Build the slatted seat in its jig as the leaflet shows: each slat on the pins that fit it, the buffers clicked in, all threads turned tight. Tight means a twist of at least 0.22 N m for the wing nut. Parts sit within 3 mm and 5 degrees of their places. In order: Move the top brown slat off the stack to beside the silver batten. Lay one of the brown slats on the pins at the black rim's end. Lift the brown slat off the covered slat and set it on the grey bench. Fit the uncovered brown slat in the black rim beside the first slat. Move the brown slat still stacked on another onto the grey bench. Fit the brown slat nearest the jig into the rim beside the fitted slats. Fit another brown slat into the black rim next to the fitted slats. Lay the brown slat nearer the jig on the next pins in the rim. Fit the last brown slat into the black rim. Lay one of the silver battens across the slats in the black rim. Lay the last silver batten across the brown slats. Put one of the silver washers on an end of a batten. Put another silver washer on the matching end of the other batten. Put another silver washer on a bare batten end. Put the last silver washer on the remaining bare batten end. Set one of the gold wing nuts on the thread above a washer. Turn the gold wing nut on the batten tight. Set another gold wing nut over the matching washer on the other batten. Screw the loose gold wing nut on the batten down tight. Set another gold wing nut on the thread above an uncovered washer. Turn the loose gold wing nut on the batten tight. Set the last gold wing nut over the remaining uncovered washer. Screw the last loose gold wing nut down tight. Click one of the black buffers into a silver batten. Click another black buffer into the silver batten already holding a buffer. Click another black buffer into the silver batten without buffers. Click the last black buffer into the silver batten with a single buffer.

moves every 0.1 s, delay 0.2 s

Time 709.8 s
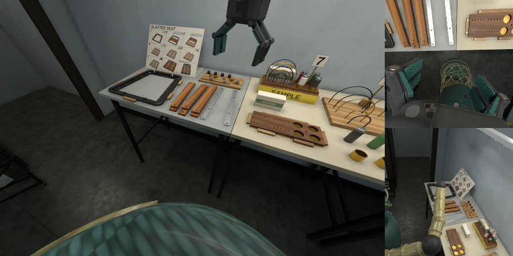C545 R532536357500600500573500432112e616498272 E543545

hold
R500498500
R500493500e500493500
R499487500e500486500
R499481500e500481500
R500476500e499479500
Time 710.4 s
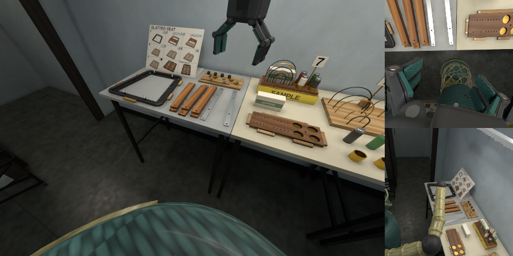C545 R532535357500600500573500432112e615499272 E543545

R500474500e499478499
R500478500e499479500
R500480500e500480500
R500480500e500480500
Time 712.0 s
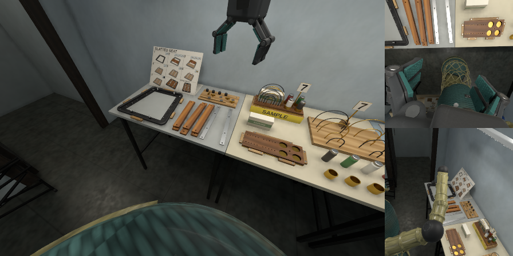C545 R532535357500600500573500432112e615499272 E543545

hold
hold
hold
hold
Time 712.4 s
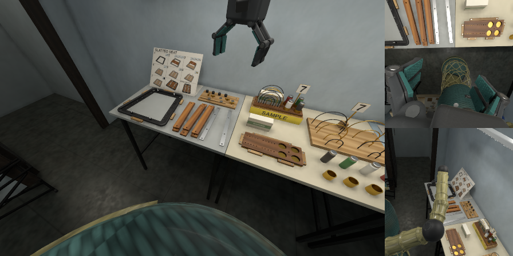C545 R532536357500600500573500432112e615499272 E543545

B500500503
B500500509
B500500515
B500500522
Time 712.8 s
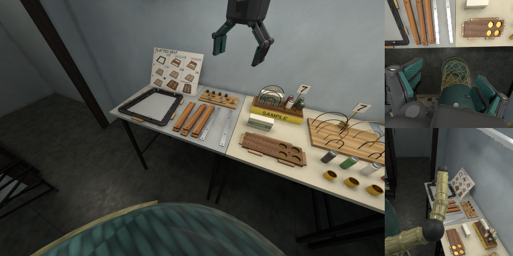C545 R532536357500600500573500432112e616499272 E543545

B500500528
B500500534
B500500539
B500500545
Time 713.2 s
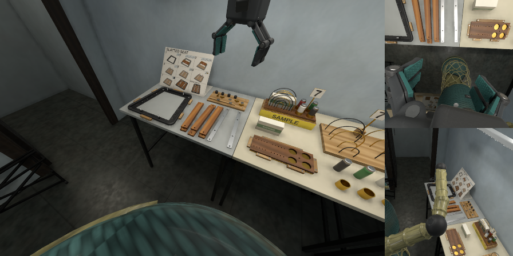C545 R532536357500600500573500432112e616499271 E543545

R499500500 B500500550
B500500555
B500500559
B500500564
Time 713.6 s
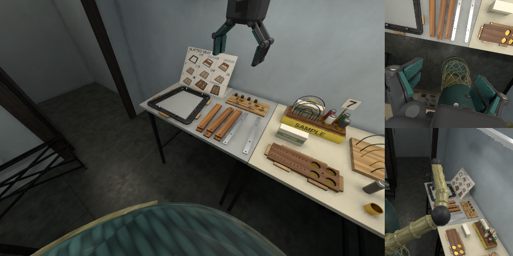C545 R532536357500600500573500432112e616499270 E543545

R499499500 B500500568
B500500572
B500500575
R499500500 B500500577
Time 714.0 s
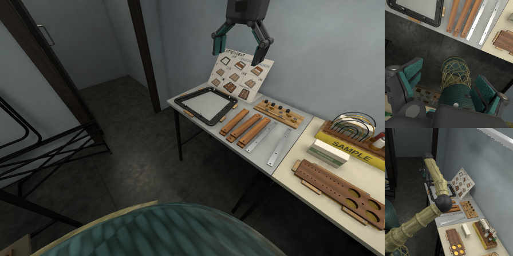C545 R532536357500600500573500432112e617499269 E543545

B500500580
R499500500 B500500582
B500500583
B500500584
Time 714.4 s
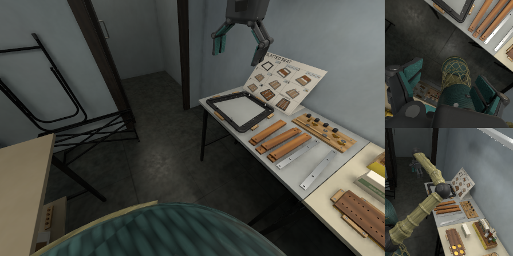C545 R532536357500600500573500432112e617499268 E543545

B500500584
B500500584
B500500584
B500500583
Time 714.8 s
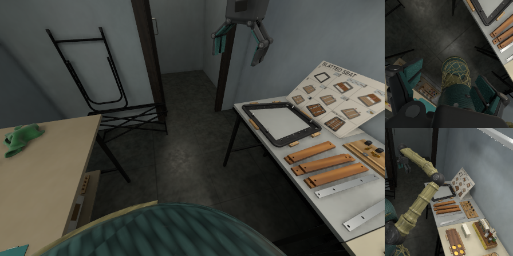C545 R532536357500600500573500432112e617499268 E543545

B500500582
B500500580
B500500577
B500500574
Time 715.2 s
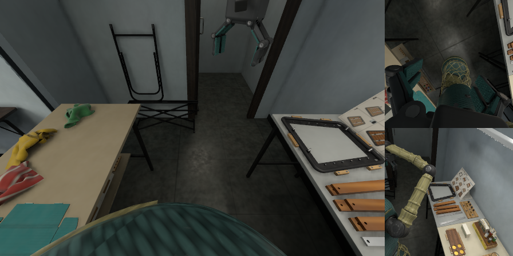C545 R532536357500600500573500432112e617499269 E543545

B500500571
R500500500 B500500568
B500500564
B500500559
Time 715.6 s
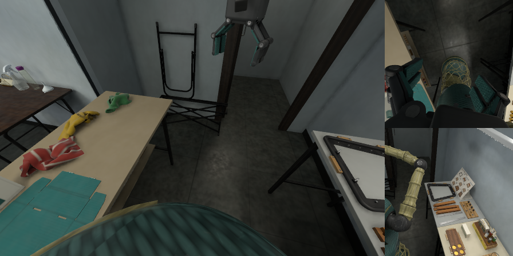C545 R532536357500600500573500432112e616498269 E543545

B500500554
B500500549
B500500544
R501500499 B500500539
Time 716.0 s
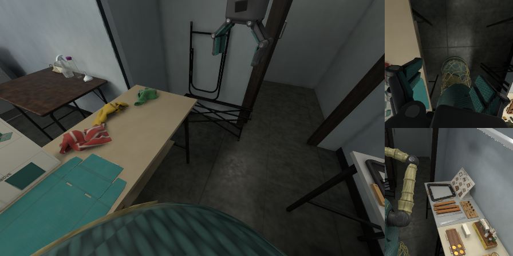C545 R532536357500600500573500432112e616499270 E543545

B500500533
B500500527
B500500521
B500500514
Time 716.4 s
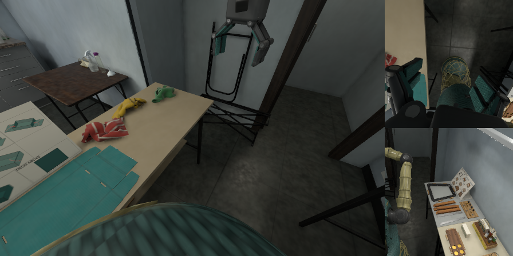C545 R532536357500600500573500432112e616499271 E543545

R501499500 B500500508
B502500503
B509500500
B520500499
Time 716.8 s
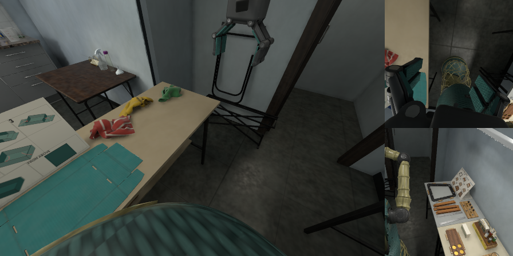C545 R532536357500600500573500432112e616499272 E543545

B532500500
R502502502 B542500500
B551500500
B558500500
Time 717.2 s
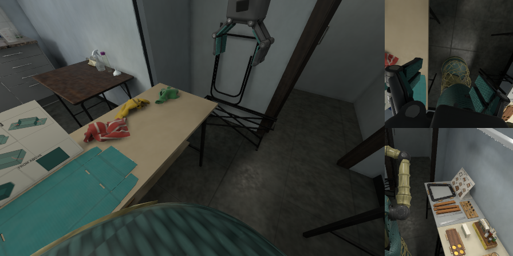C545 R532535357500600500573500432112e614499271 E543545

B562500500
B563500500
B562500500
B559500500
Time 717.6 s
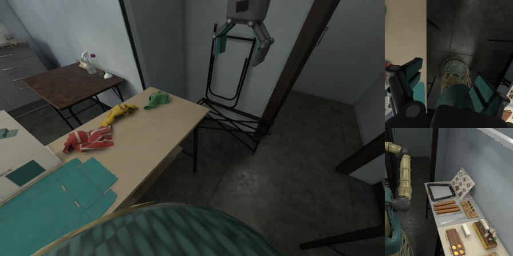C545 R532536357500600500573500432112e613499269 E543545

B553500500
B545500500
B535500500
B524500500
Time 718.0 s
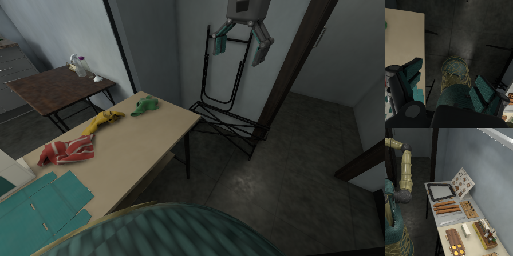C545 R532536357500600500573500432112e614499270 E543545

B512500500
B503500497
B500500489
B500500478
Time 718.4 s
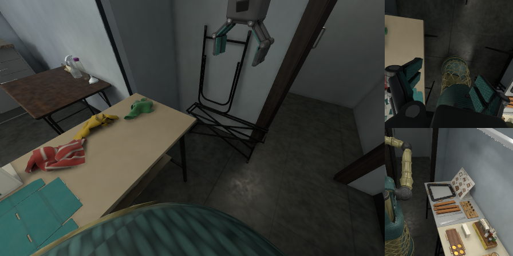C545 R532536357500600500573500432112e615499272 E543545

B499500468
R502500500 B499500458
R500499498 B500500449
B500500442
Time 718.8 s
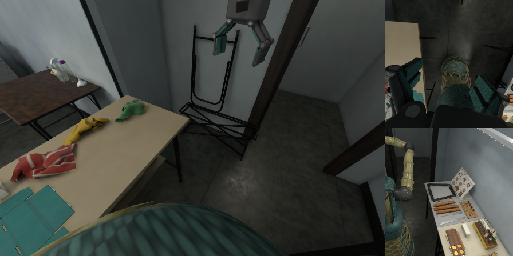C545 R532536357500600500573500432112e615499274 E543545

B500500436
R501500500 B500500430
B500500425
B500500422
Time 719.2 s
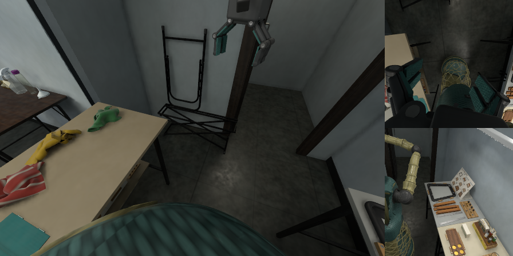C545 R533536357500600500573500432112e614499275 E543545

B500500421
B500500421
B500500422
B500500425
